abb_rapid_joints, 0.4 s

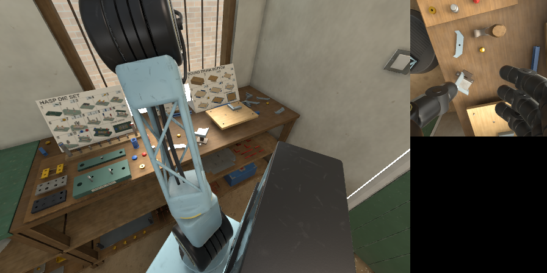R joints 18 15 -36 86 8 82 -5, 478 -446 344, -1 0 -100, 66 -75 0, 56, tips 0 -42 176, 30 37 178, 0 37 178, -30 37 178. Torso joints 309. Base. Head -61 42. Camera -20 130 687, 36 -65 -67, -88 -48 0
MoveAbsJ [18.0,14.8,-36.0,86.1,8.3,82.1,-5.4], vmax, fine, tool0;
g_MoveTo 56.2;
Set_thumb [0.0,-42.2,175.8];
Set_index [30.3,37.2,178.2];
Set_middle [0.0,37.3,178.4];
Set_ring [-30.3,37.2,178.3];
Set_torso [309.4];
Set_base [0.0,0.0,0.0];
Set_head [-61.3,42.3];

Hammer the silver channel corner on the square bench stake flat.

MoveAbsJ [16.3,19.2,-31.7,81.0,9.9,82.9,-10.4], vmax, fine, tool0;
g_MoveTo 55.0;
Set_thumb [0.0,-40.1,175.8];
Set_index [30.3,38.2,178.1];
Set_middle [0.0,38.2,178.3];
Set_ring [-30.3,38.2,178.3];
Set_base [0.1,0.0,0.0];
